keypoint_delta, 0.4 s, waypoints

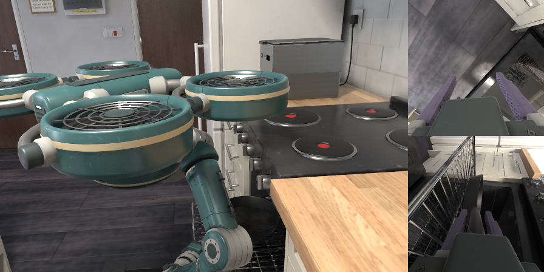R 12 627 806, 48 15 87, 9 -99 12, 35. L -160 654 1307, 0 100 0, 74 0 -67, 80. Camera 1242, -1 34 94, 100 4 0

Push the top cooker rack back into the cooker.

R496500502498509500500492502
